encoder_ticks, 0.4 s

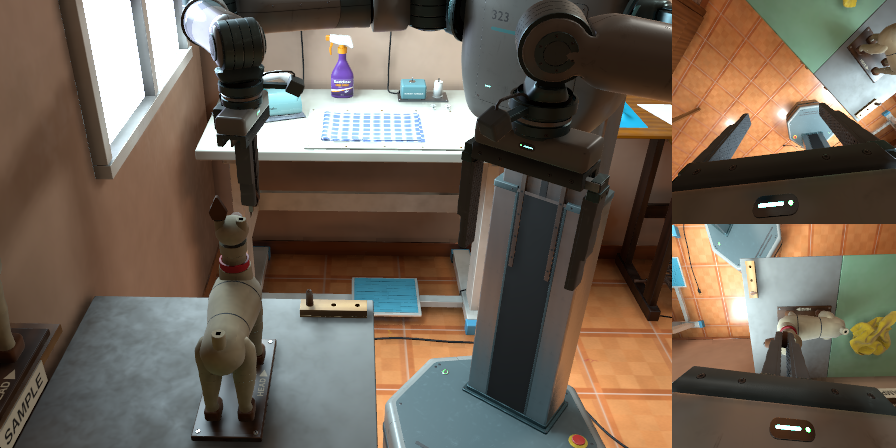R joints 86 48 -81 110 -90 96 -57, 574 -257 355, 0 0 -100, 88 47 0, 9. L joints 102 43 -88 102 -79 98 -119, 597 232 457, 0 0 -100, 0 -100 0, 128. Torso joints 837. Base. Camera 1258 498 920, -66 -54 -52, -64 77 0
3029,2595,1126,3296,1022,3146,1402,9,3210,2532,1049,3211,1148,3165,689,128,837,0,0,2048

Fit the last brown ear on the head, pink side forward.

3031,2578,1128,3241,1019,3149,1251,0,3210,2533,1049,3211,1148,3165,690,128,837,0,0,2048
